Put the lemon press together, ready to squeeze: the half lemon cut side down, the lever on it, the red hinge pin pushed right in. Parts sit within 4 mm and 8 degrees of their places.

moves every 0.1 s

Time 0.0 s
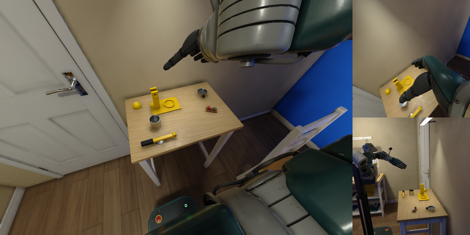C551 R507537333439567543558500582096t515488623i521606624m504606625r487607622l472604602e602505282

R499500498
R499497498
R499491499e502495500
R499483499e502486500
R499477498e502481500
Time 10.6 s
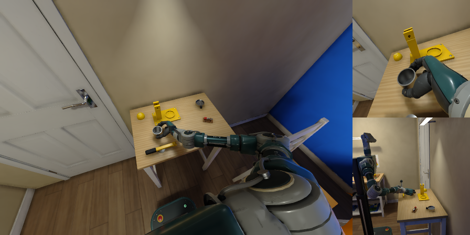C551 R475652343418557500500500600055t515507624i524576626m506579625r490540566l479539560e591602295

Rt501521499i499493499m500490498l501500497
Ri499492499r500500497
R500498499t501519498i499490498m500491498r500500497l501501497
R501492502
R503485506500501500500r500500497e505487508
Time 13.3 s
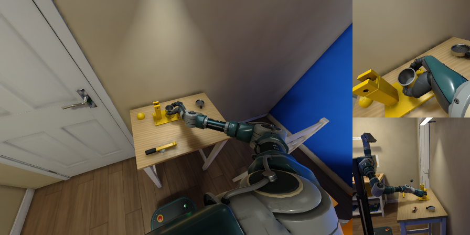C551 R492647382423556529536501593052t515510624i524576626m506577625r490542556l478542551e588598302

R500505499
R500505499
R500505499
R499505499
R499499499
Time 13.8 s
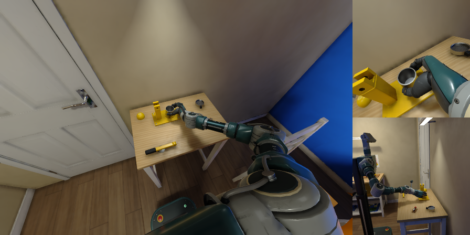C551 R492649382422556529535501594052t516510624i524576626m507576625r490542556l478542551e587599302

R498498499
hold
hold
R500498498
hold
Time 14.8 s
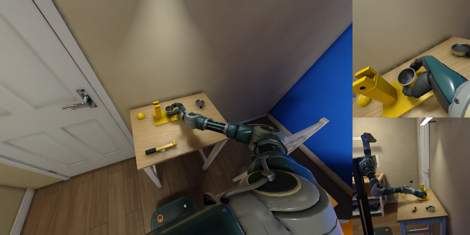C551 R492649382422556529535499594052t515510624i524576626m507576625r490542556l478542551e587599301

R499502499
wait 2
Rt501512499i500494499m499495499
Rt500502500i500499500m500499500
Rt500499500i500501500m500501500
Rt500499500i500502500m500502500
Rt500499500i500502500m500502500
Rt500498500i500503500m500503500
Rt500493500i500510500m500509500r500499502l500499502
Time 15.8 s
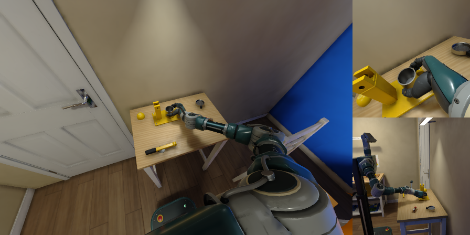C551 R492649382422556529535500594057t516507624i524579626m506579625r490542556l478542551e587600301

Ri500511500m500511500r500499504l500499503
Rt500496500l501498506
R506495498t499501500r500499506l500499504
R514490497l500500503
R527486497500501500500r500499505l500500502
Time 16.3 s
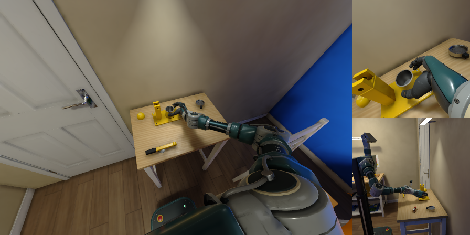C551 R496647382422556529535500594072t515503624i524590626m506590625r490540563l478540557e589598300

R536484497500503499500t500501500r500500502
R542483499499506498500r500500502e526474492
R544484502499509497500l501500501e524473493
R545488508498510496500
R544493513498511496500
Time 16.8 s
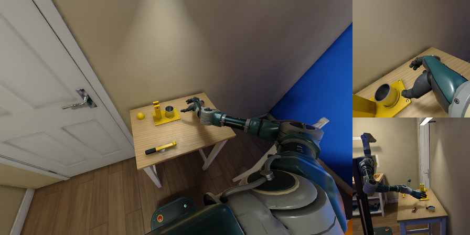C551 R519640385430560538548500588072t515503624i524590626m506590625r490540566l479540559e602586296

R544498518498512496500l500499501
R543504520497513496500
R541507523497512496500
R539510524498511497500e497498505
R535512523498509497500
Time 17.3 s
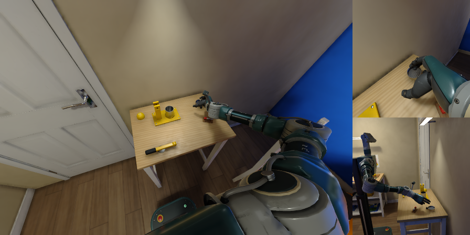C551 R541644397443566548565500576072t515503624i524590626m506590625r490540566l478539559e603583296

R532512522498507498500
R524510517499504499500
R515507511500502499500
R508504505
R504502502
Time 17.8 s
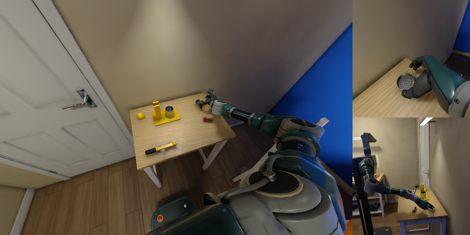C551 R551649404447568550569500573072t515503624i524590626m506590625r490540566l478539559e601584298

R501500500500501500500
hold
R499499499
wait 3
Rt500499500i499502500m500497500
Rt500495500i497507500m499480493
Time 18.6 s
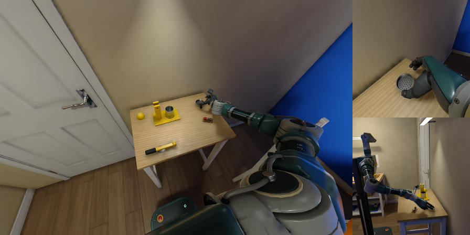C551 R551649405447568550569500572072t515503624i524590626m506590625r490540566l478539559e601584298

Rt500489500i494512500m499463477
Rt500487499i493512498m500460461
Rt500490498i494508498m500474461
Ri498504499m500490473
Ri499502499m501497491
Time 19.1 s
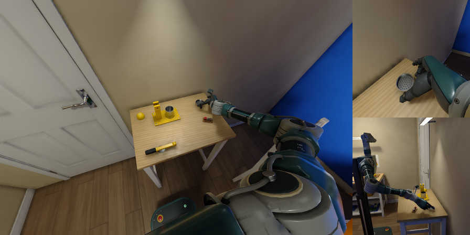C551 R551649405447568550569500572070t515489623i516605624m506544583r490540566l478539559e601584298

Rm501500495
Rt500504501i499499500
R497505501t500511502i499496501
R493512504i499495501
R491517507i500497500
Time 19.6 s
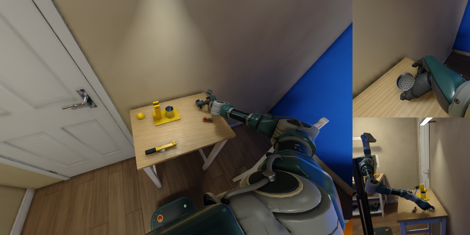C551 R550652406447568550569500572059t515496624i515597626m507544575r490540566l478539559e599587299

R491517507t500504500i500500499
R493513505t500503500
R496508502t500504500
R498503500t500504500i500504498
Rt500504500i500509498
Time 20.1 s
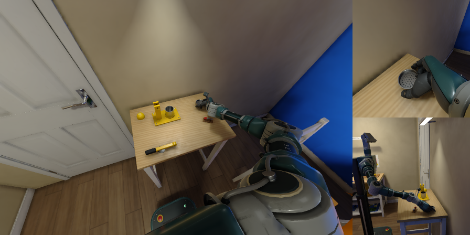C551 R547658409447568550569500572051t515502625i515593627m507544575r490540566l478539559e594592300

Rt500504500
Rt500504500
Rt500504500
Ri500497501m500500499
Rt500510500i500489502m500500497r500500498l501501498
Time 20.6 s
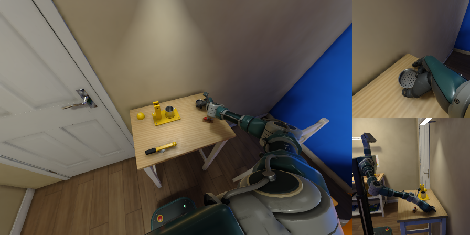C551 R547658409447568550569500572051t515506625i515601625m507544574r490540566l478539559e594592301

Rt501517499i501481503r500500497
Rt501519498i501481502m500500497r500500497l501500497
Rt501519497i501484501m500500497r500500497l500500498
Ri501482499m500500497r500500497l500500498
R500499499t501518497i500481499m500500497r500500497l500500498
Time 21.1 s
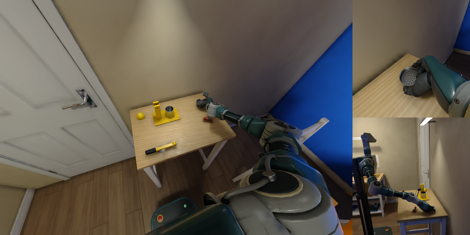C551 R547658409447568550569500572038t515514624i515591627m507544570r490540562l479540556e594592301

Ri501481499m500500497r500500497l501501498
Rm500500497l501501498
Rm500500497r500501497l500501498
hold
Rm500500497l500500498
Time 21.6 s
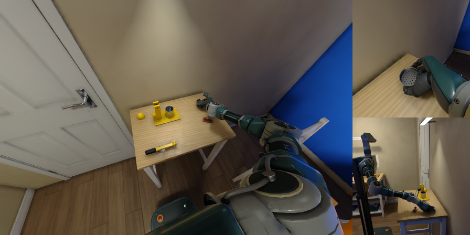C551 R547658409447568550569500572038t515514624i516590626m507544565r490541557l479541552e594592301

R497494498
R494487496m500501498r499501499l500501499e503491503
R486480492
R476476487500499499500
R466474482500497499500t502518497r500502499
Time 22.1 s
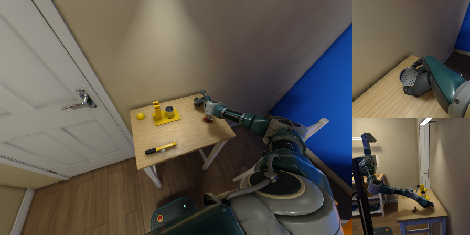C551 R542651406447569550569500573038t515514624i516590626m507545563r490542557l478542551e596589301

R462472480500495500500
R460472479500494500500
R459473479500493500500e500493505
R457478478500492500500
R456485477499492500500
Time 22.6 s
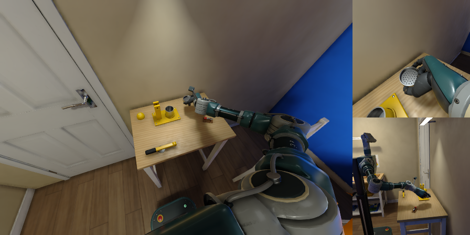C551 R521638395442569544561499580038t515514624i516590626m507545563r490543556l478542551e596586303

R454493476499492501500
R453497476500493501500e486510507
R455501476500494500500e483512508
R458503478500495500500e481514507
R467504482e484513505
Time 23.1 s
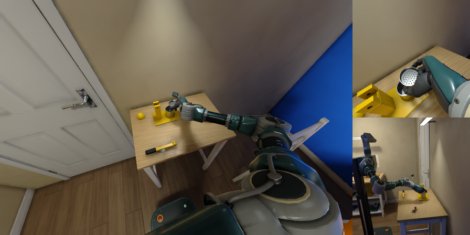C551 R496637382437569536550501586038t515514624i516590626m507545563r490543556l478542551e588592306

R478504488e488509503
R487502493
R493502495500499500500
R497501497
hold
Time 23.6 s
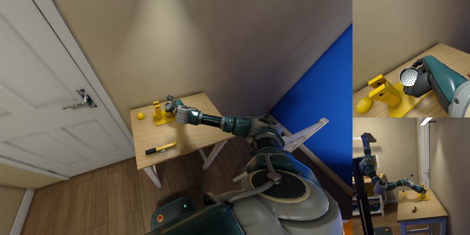C551 R491638379437569536550501587038t515514624i516590626m507545563r490543556l478542551e584595307

Rt503518498i500481500
hold
hold
R499499499500501500500
R499499499499502499500
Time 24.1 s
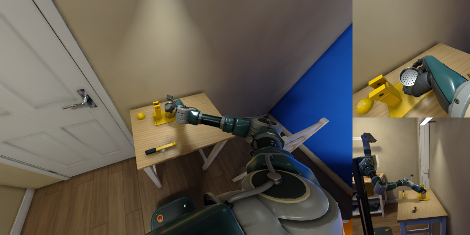C551 R491638379437569536550501586038t516514625i514590626m507545563r490543556l478542551e584595307

R498499499498502498500
R498501499
R499504499
R500506499500501500500t500518497
R500505499
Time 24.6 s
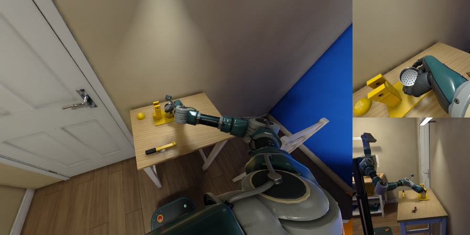C551 R491640380439570536552502585038t516514624i514590626m507545563r490543556l478542551e582596308

R500505499
R500504499
hold
hold
Rt500512499i501488501
Rt500503500i500497500
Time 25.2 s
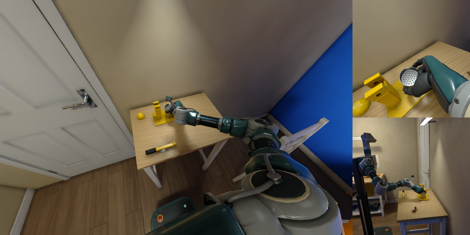C551 R491642380439570536552502585038t515514624i515590626m507545563r490543556l478542551e582597307

Rt500499500i500501500
R499500499t500499500
Rt501498500i500502500
Rt501498500i500502501
Rt500496500i499504500
Ri500501500
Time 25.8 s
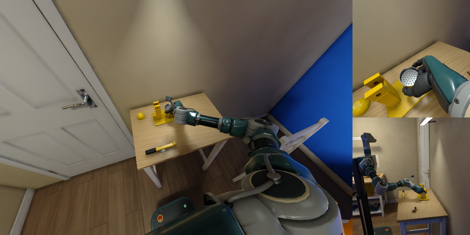C551 R491642380439570536552502585045t516510625i514595627m507545563r490543556l478542551e582597307

R499498497t500499500i500497500
R501491492t500501500i500495500
R501484485i500495500
R495480474i500495500
R487481464500501500500e500500500
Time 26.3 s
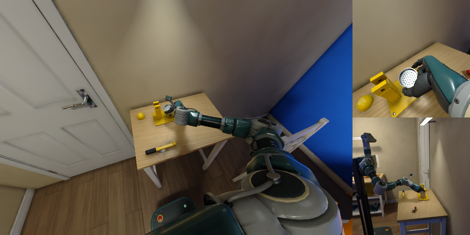C551 R491637376439570536552502585043t515510625i514591626m507545563r490543556l478542551e584596306

R477486458500502499500e489507503
R469491457500503499500e478516504
R462498461500503500500i500500499e466523504
R458504466500504500500t500495500i501502499m500499504r500498504l500498502e458525503
R456509475501504499500t500492500m500499506r500499503l501498503e453524502
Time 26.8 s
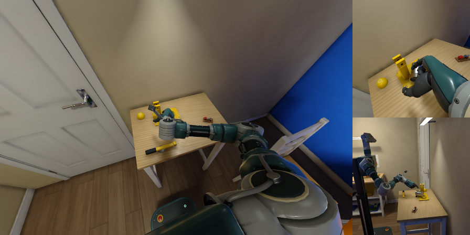C551 R475633354441571539557502582042t515509625i515588626m507545563r490543557l478541552e571604308

R456513484501504499500i500503500m500500506r500498507l501498506e452521501
R458516497500503500500i500502500m500500506e454516501
R461518509500503500500i500502500m500500505r500500504e458510501
R465520521500503500500m500499504r500500502l500500502e461505502
R469521530500503500500m500500503r500500502l500500502e464501503
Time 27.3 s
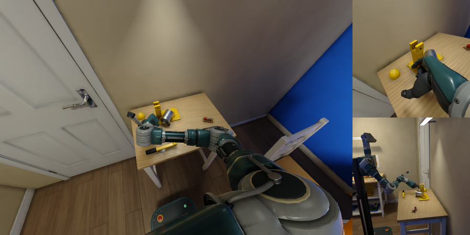C551 R454641355444571543562500579051t515502625i515592626m507544573r490541564l479539558e548612309

R477519536500503500500e470498504
R484516537e476495505
R491511529500501500500r500499501
R496506519
R499502511
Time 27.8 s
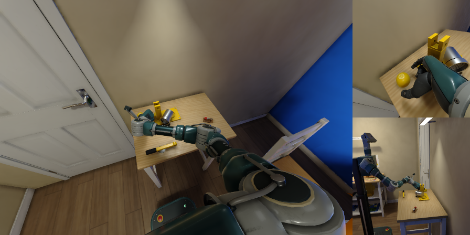C551 R446649371446571545564500577051t515502625i515592626m507544574r490540566l479539559e536610310

R499501506
hold
hold
hold
R501494492
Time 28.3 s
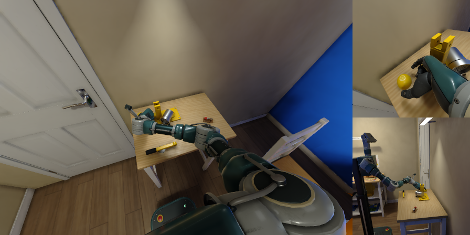C551 R446650373446571545564500577051t515502625i515592626m507544574r490540566l479539559e536610311

R501489485499498498500
R501488482497494495500
R500489483495490492500
R500491485494487490500e509488511
R500492487494486489500e508486512
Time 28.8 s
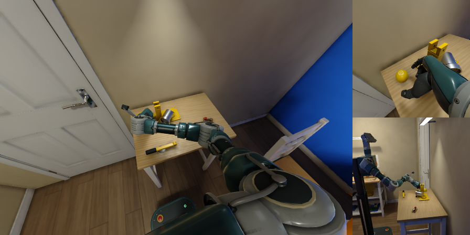C551 R447645365449579534554499584051t515502625i515592626m507544574r490540566l479539559e540607313

R501493489494486488500e507486511
R501493489494486488500
R501494489495486488500
R502494490496486488500
R502495490496486488500
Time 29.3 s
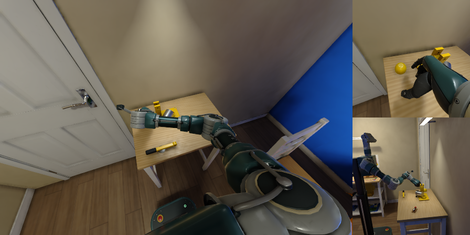C551 R448642359461591514531498595051t515502625i515592626m507544574r490540566l479539559e543601318

R502495491497486487500
R503496491498486487500
R504496492499486487500
R504496492499487487500e500486508
R504497492500487487500e499485508
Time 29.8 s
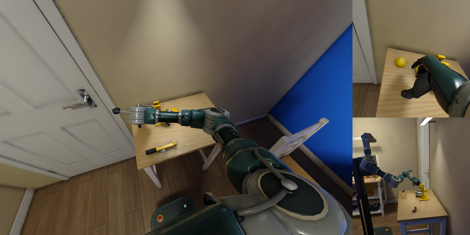C551 R451641355481598504505497600051t515502625i515592626m507544574r490540566l479539559e543595321

R504497493500486487500
R505498493501486487500
R505498493502486487500
R506498494503486487500
R506498494503487487500
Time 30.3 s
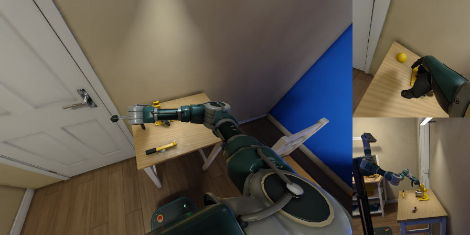C551 R455640352504600505479496598051t515502625i515592626m507544574r490540566l479539559e543589324

R506499494503487488500
R506499495504486488500
R508500495505486488500
R508500496506487488500
R508501496506487488500e502490504
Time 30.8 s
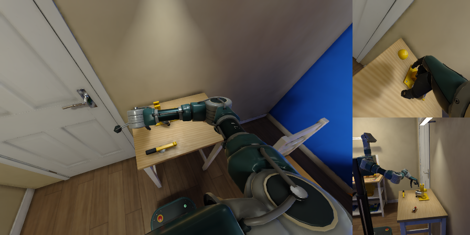C551 R459640350522597515457496590051t515502625i515592626m507544574r490540566l479539559e544585326

R508501496507486489500
R508501496508486489500
R509502496508487490500
R509501497508487490500
R510502498509486491500
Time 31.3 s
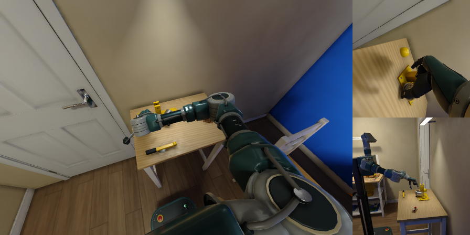C551 R465640350535586537433495574051t515502625i515592626m507544574r490540566l479539559e546581327

R510503498510486491500
R511504499510487491500e510492502
R511503499511487492500
R513504500511487493500
R515505501511487493500
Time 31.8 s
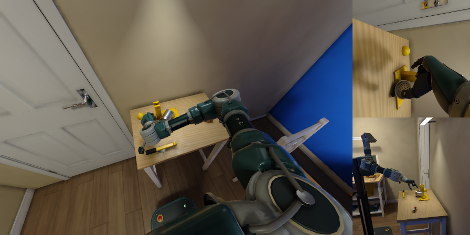C551 R471641351535573559418494557051t515502625i515592626m507544574r490540566l479539559e552579328

R515506502511487494500
R515506503510488495500
R514507504507492497500
R511506504504496498500
R507504503
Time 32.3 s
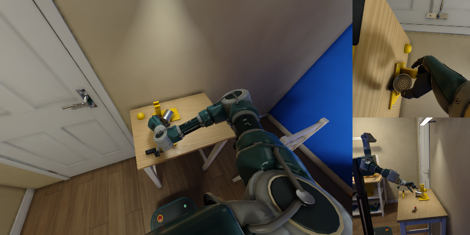C551 R478645354527559576408493538051t515502625i515592626m507544574r490540566l479539559e560578326

R503502502501499500500
hold
hold
hold
Re503504498
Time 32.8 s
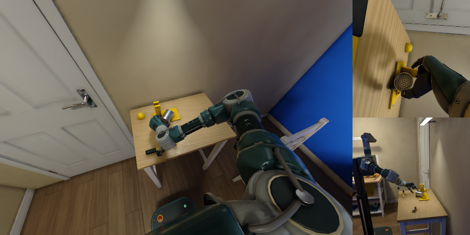C551 R479645355526559576407493537051t515502625i515592626m507544574r490540566l479539559e561578326

Re510515492
Re515525486
R501500499e516528483
Re515529481
Re512529480
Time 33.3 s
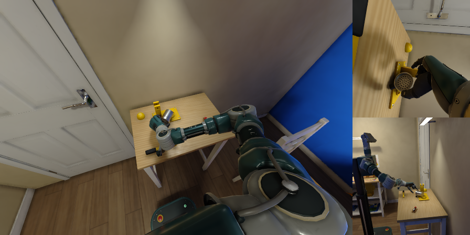C551 R479645355527559576408493538051t515502625i515592626m507544574r490540566l479539559e567590319

Re510528479
Re509528478
Re507528477
Re505527476
Re503526475
